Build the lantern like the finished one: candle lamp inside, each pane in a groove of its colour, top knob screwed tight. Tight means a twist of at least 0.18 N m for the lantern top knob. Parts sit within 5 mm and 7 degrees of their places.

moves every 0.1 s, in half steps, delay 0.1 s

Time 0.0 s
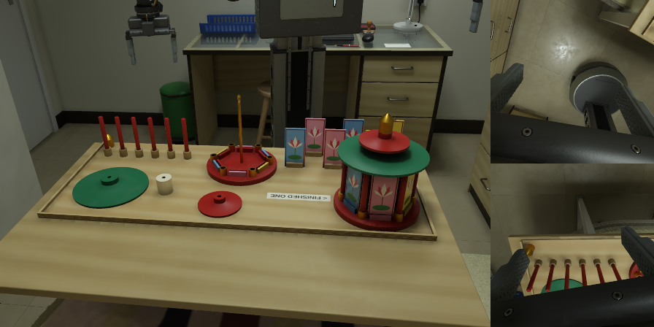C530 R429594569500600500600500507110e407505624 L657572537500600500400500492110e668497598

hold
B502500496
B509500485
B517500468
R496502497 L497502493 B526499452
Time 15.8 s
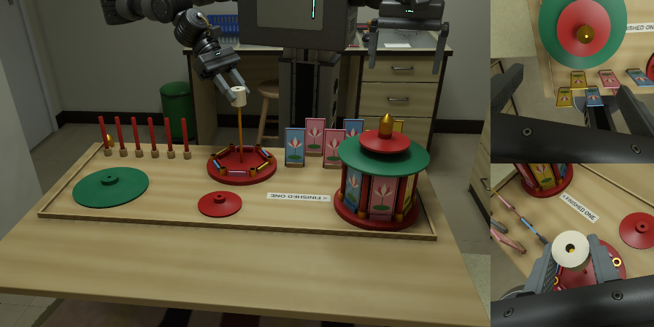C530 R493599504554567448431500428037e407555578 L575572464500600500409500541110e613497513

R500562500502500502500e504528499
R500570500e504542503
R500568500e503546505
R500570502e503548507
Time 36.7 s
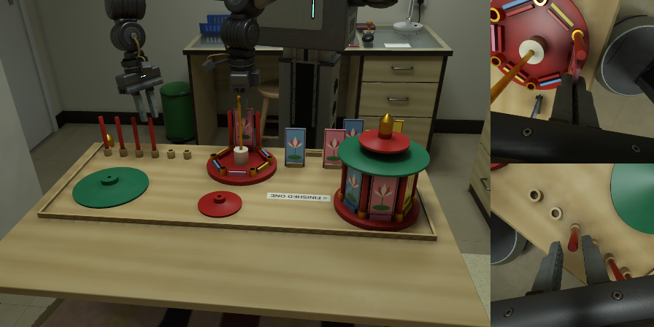C530 R430620524515598486431500428024e400536589 L494619521500600500514500599003e547517515

R500510500 L500510500
R500510500 L500508500
R500512500 L500510500
R500512500 L500510500
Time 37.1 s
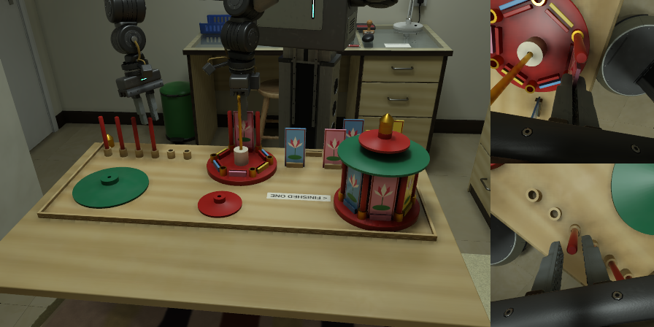C530 R430622524514598486431500428024e400537589 L494621521500600500514500599003e547519515

R500510500 L500510500
R502510500 L500508500
R502508500 L500506500
hold
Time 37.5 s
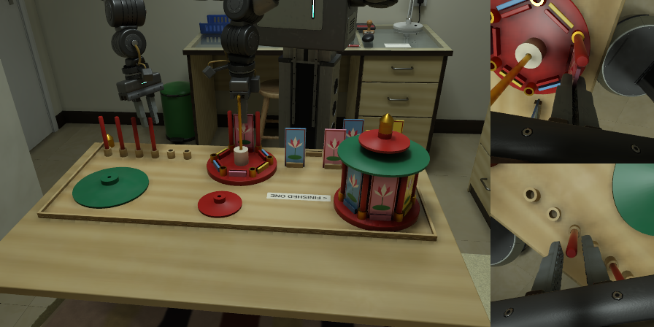C530 R430624524514598486431500428024e400539589 L494623521500600500514500599003e546520515

hold
R500500500
R500500500500500500476 L502502500500500500515
hold
hold
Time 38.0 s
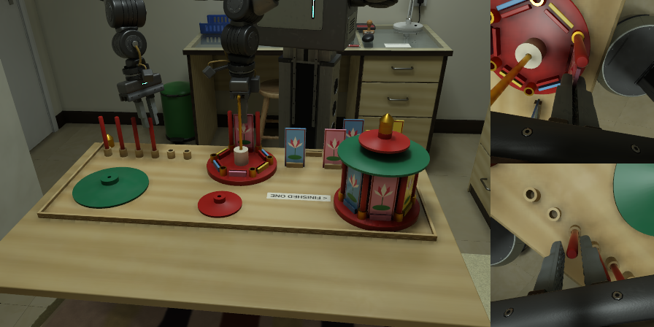C530 R430624524514598486431500428011e400539589 L494623521500600500514500599011e546520515

L500502500
hold
hold
R500488500 L500488500
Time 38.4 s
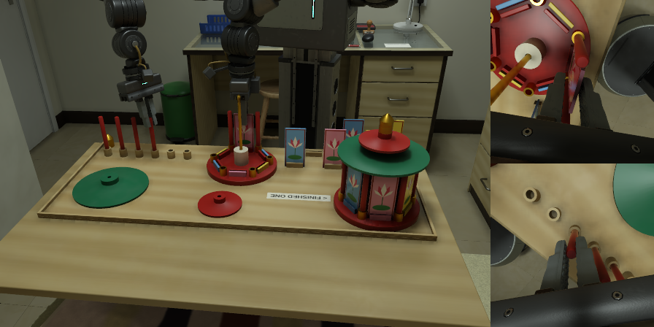C530 R430624524514598486431500428011e400539589 L494623521500600500514500599018e546520514

R500470500 L500470500
R502442498 L506446501
R505416495 L514428500e527446508
R515416478 L539434497e546444501
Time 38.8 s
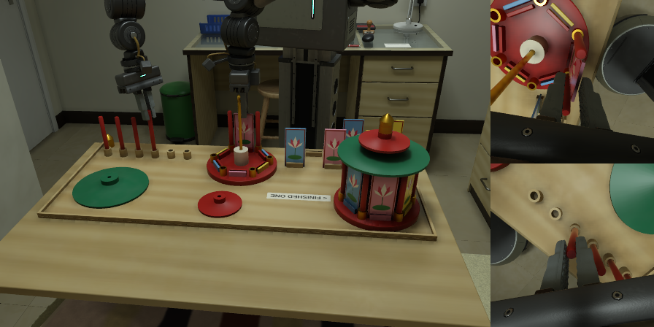C530 R431615523515598486431500428011e400533589 L495614521500600500514500599018e549514515

R531438450 L570460494e567460483
R549472426 L596490491e581480469
R566490406 L611508487e592490463
R576502408 L615514488e594494467
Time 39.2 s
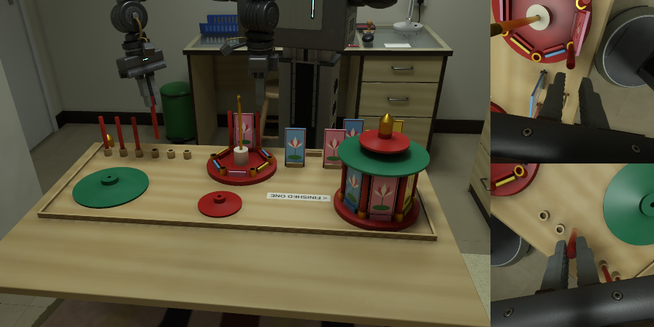C530 R437606513515598486431500428011e407529582 L508609520500600500514500599018e560509512

R585504413 L618516491e599498470
R591504426 L616514492e601500474
R602502438 L616514492e602504478
R608502451 L617514490e603506484
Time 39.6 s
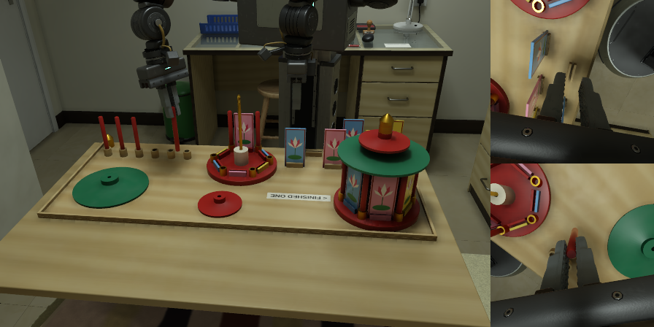C530 R457607495515598487431500428011e429530563 L534613518500600500514500599018e584508505

R614504466 L617516490
R617504484 L614516492e619532487
R619502503 L610516493500500500500e622540491
R619504519 L594518493e605542497
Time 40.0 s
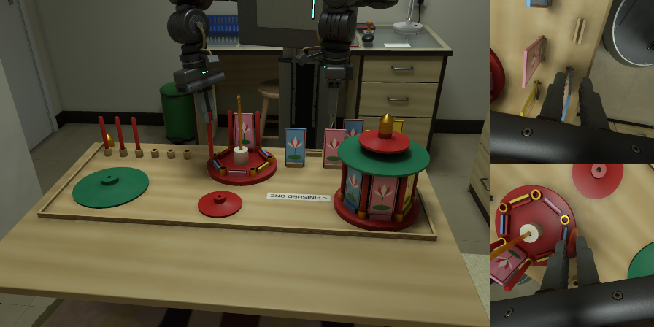C530 R477608490514598486430500428011e441531557 L554615516500600500514500599018e601511503

R615508530 L565518495e573540498
R610516540 L535516497e543536496
R600522547 L512508500
R583526544
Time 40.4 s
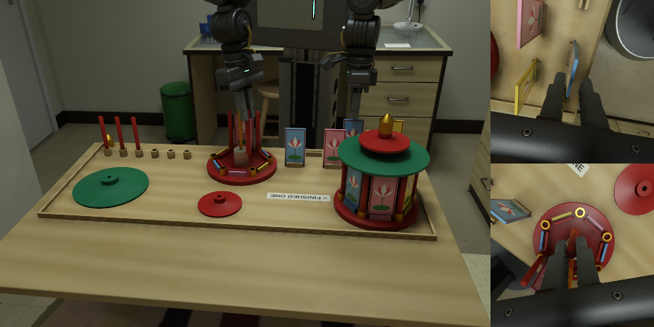C530 R502610498514598486430500428011e452533553 L566619515500600500514500599018e618520502

R558524532
R532518519
R513510508
hold
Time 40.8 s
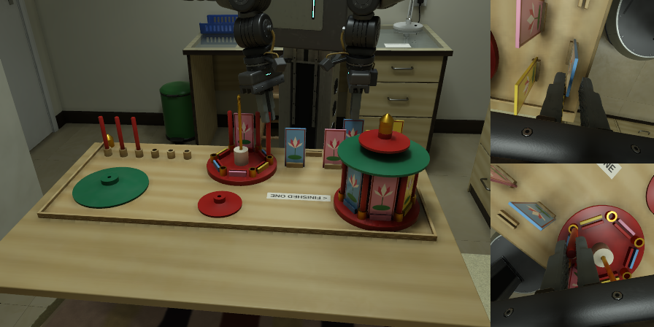C530 R510614502514598486430500428011e455535551 L566619515500600500514500599018e618520502

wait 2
L500500500
R500500500 L500504498
R500504500 L500508498
R502508500 L502510500
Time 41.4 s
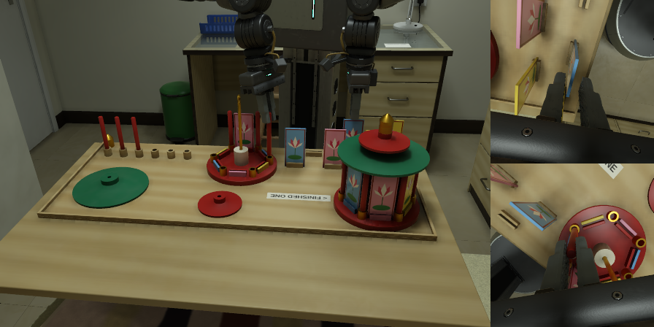C530 R510614502514598486431500428011e455535551 L566619515500600500514500599018e618520502

R502510500 L502512502
R500510500 L500512502
R500512500 L500512500
R498512500 L500512500
